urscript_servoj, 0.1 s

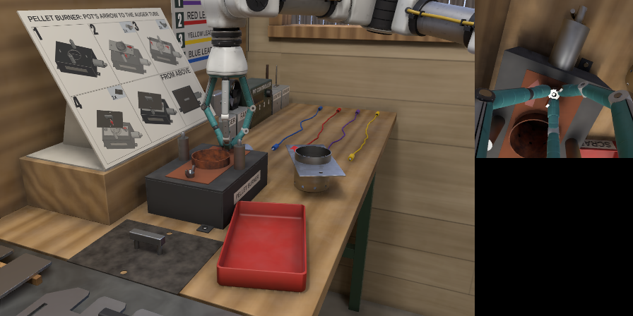R joints 106 35 -92 100 99 -93 -111, 619 -118 954, -1 0 -100, -100 6 1, 9, tips 0 -11 198, 9 7 198, -8 4 198. Torso joints 280. Base. Camera 168 625 1236, 47 -81 -34, -87 -50 0
servoj([1.8479, 0.6090, -1.6027, 1.7406, 1.7334, -1.6182, -1.9443])
rq_move(242)
set_thumb([0.000, -0.011, 0.198])
set_index([0.009, 0.007, 0.198])
set_middle([-0.008, 0.004, 0.198])
set_torso([0.280])
set_base([0.000, 0.000, 0.0000])

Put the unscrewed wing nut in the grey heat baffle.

servoj([1.8529, 0.6071, -1.6019, 1.7408, 1.7328, -1.6258, -2.0032])
rq_move(255)
set_thumb([0.000, 0.004, 0.193])
set_index([-0.008, -0.007, 0.189])
set_middle([0.010, -0.006, 0.190])
set_base([0.000, 0.000, -0.0001])
